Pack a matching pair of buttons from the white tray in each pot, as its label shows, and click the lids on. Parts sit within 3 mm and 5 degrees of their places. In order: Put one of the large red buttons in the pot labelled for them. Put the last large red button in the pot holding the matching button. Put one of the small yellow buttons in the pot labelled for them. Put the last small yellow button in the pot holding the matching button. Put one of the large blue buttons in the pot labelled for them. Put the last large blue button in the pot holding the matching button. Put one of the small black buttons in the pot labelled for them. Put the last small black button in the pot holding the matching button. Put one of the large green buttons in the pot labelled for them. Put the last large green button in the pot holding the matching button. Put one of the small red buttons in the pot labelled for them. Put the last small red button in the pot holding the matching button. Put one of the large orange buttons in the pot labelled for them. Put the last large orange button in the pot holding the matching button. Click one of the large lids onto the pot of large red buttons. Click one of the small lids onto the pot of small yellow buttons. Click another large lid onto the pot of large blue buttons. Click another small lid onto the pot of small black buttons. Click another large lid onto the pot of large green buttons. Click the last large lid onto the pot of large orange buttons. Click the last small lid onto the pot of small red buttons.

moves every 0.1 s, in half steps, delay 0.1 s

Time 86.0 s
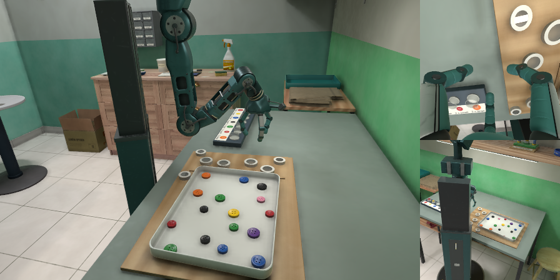C524 R543605496500600501418500443072t500456652i538522652m462522652e478589494

R488502395498522501500
R482500395498522501500
R472500398498520501500
R463500403498518501500
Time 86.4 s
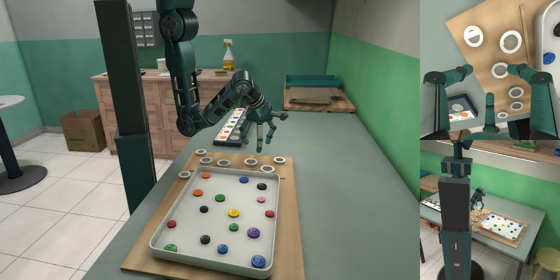C524 R540605473500600501410500457072t500455652i538522652m462522652e479589492

R448508422498518501500
R438516444498518501500
R444526469498516501500
R460532485498512501500
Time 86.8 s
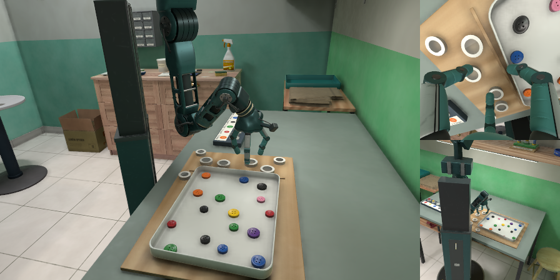C524 R528608458500600501405501469072t500455652i538522652m462522652e477589492

R479530494498508501500
R493522498
hold
hold
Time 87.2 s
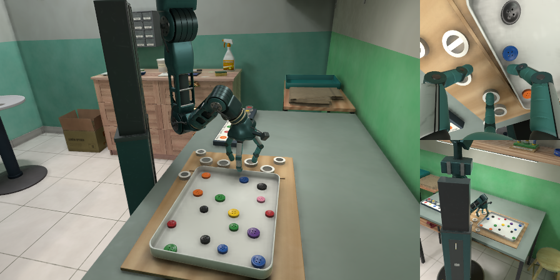C524 R524613457500600500403500474072t500455652i538522652m462522652e472589497

R500500500
hold
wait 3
R500506500
R500514500
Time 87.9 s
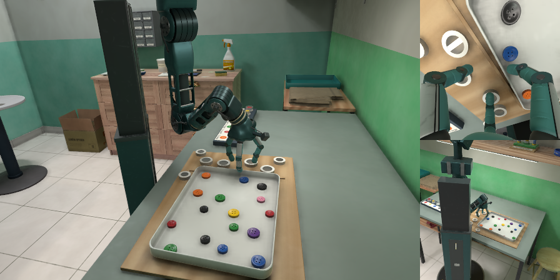C524 R524613457500600500403500474072t500455652i538522652m462522652e472589497

R500522500
R502522499
R502518499
R502510499
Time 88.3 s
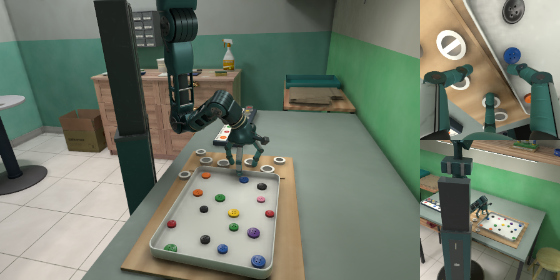C524 R524617457500600500403500474072t500455652i538522652m462522652e471589499

R500504500
R500502500
R503500495
R508500487
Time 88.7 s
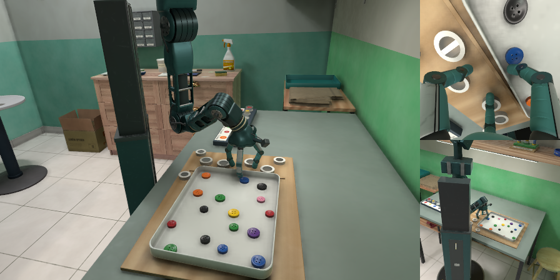C524 R525619457500600500403500474072t500455652i538522652m462522652e470589499

R512500479
R516500476
R513500481
R508498487
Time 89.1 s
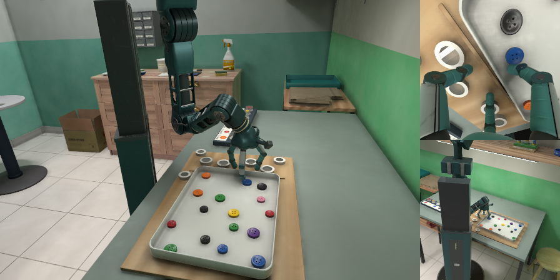C524 R527619452500600500403500474072t500455652i538522652m462522652e474589495

R505496494
R502492499
hold
hold
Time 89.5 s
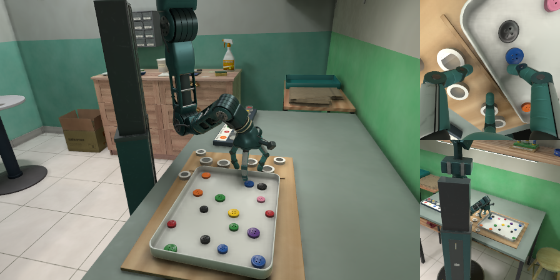C524 R528618451500600500403500474072t500455652i538522652m462522652e475589494

hold
R499492496t500506493i495497492m505497492
R499484490t500510488i490494485m510494485
R501484468t500512486i490494486m510494486
